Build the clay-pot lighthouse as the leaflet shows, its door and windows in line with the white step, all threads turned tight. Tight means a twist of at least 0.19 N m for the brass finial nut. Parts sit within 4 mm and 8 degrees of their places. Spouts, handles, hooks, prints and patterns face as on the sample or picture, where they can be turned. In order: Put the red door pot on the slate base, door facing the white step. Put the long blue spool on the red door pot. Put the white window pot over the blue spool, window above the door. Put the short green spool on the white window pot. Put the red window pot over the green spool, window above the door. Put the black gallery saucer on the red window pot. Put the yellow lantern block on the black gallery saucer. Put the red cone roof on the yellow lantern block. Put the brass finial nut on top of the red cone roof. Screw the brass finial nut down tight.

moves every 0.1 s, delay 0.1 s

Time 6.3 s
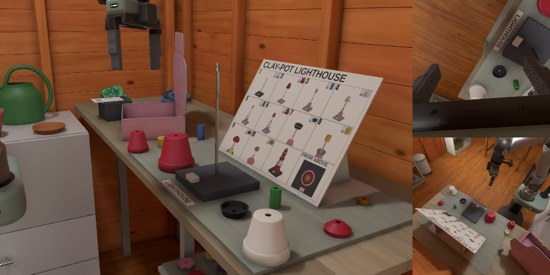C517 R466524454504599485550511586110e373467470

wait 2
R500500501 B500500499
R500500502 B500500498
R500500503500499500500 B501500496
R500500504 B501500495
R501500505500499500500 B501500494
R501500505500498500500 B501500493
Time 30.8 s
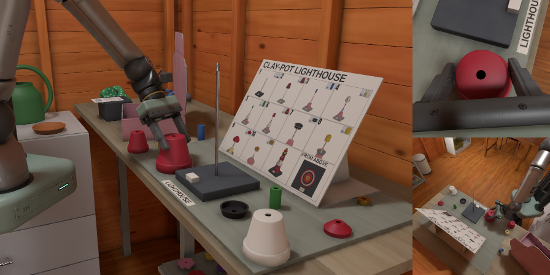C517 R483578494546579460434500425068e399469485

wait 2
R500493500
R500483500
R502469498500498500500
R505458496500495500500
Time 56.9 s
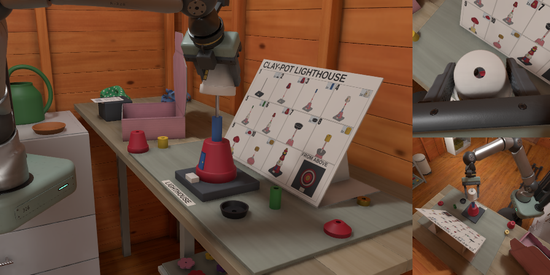C517 R510533473523575562593502463064e406489429

hold
R500499501502500499500
R500495503505500497500
R500494505506500496500
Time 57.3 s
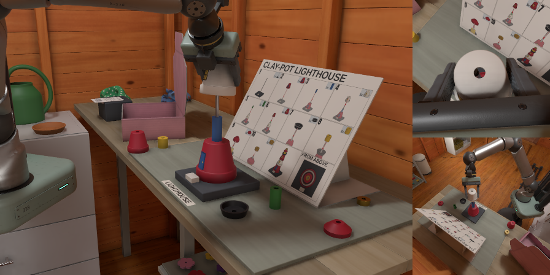C517 R510533473524573564593502463064e406489429

R499496507506500496500
R499498506504500497500
hold
R500499501
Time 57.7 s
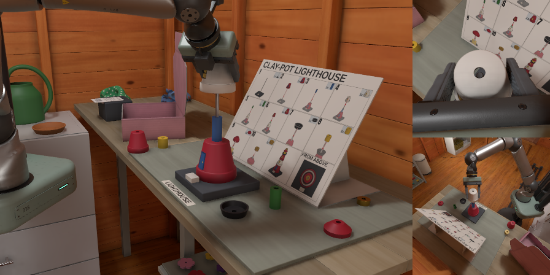C517 R509531476527567569593499464064e403490426

hold
R500500500
R500503500
R499507500500499500500
R499509500500498500500
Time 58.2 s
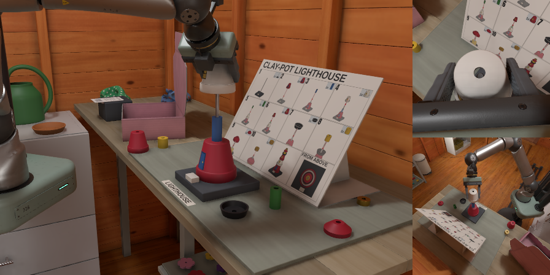C517 R509532476527567569593499464064e403490426

R499511500500497500500
R500517500500497500500
R500524500500497500500
R499534500
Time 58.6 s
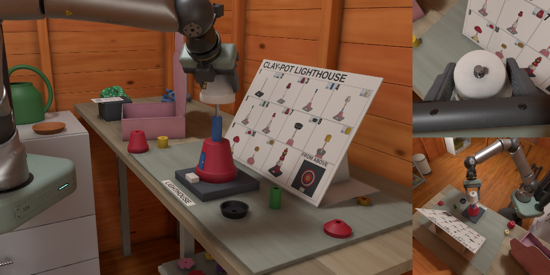C517 R509538476524567570595499468064e405493424

R499543500500498500500
R499544500500497500500
R500540500500497500500
R499529500500498500500
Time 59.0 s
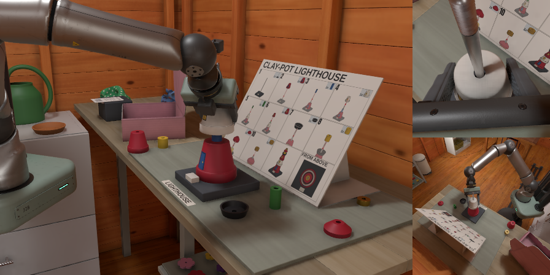C517 R509557476522567571596499472064e408499419

R500517500500498500500
R500508500
hold
hold
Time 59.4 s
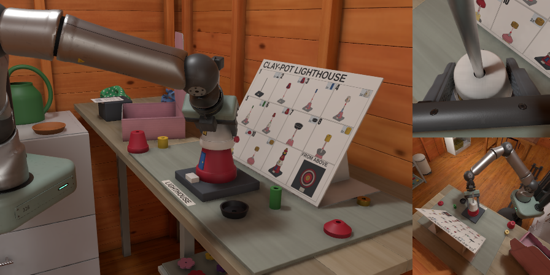C517 R509563476520567572597499474064e410504417

R500500500
hold
hold
hold
R500500500500500500514
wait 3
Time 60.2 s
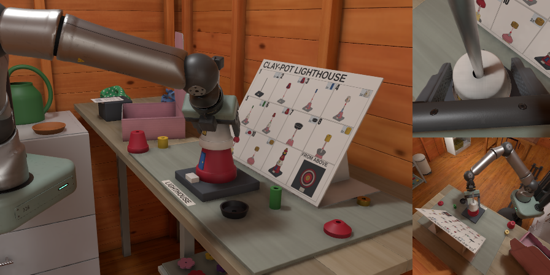C517 R509563476520567572597499474078e410504417

hold
hold
R498498494
R496495485
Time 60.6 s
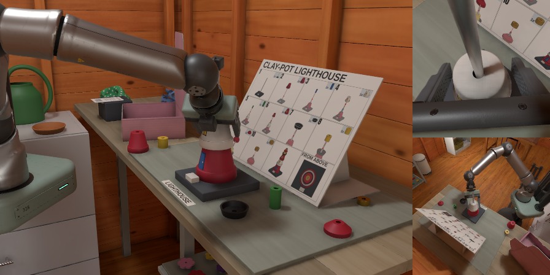C517 R509563476520567572597499474078e410504417

R495491473499503500500
R496489464499507501500
R504494458498516501500
R515503456496524502468
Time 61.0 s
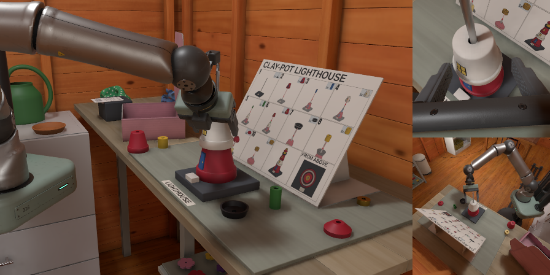C517 R507559463525568569594500465078e405502415

R523509459496527502500
R528515462496528502500
R529521465497527503500
R528524469497527503500
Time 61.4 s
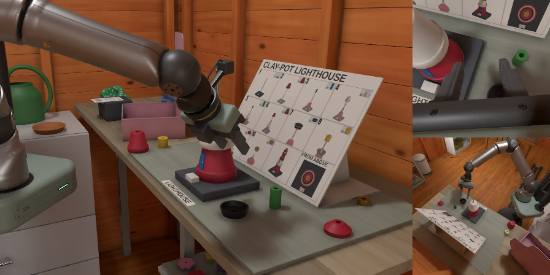C517 R517564444548573549572500431046e402497418

R526527479497524503500
R523527491498519502500
R517522498499512501500
R510515502499505501500
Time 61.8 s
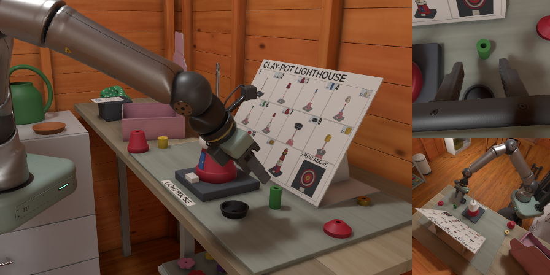C517 R528576437558576530546500411046e410496424

R505507502
hold
R500500500
hold
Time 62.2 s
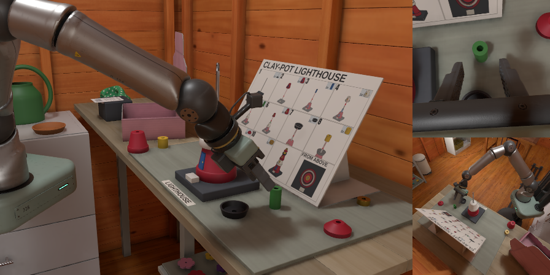C517 R530578437558577528544500410046e414497426

hold
R503503502
R507507504
R512513506
R516518508
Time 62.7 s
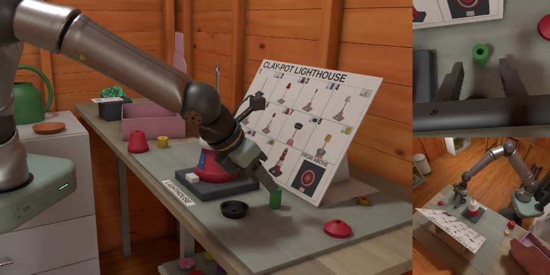C517 R532580438558577528544500410046e415498426

R516518508
R513514507
R508509504
R505506502
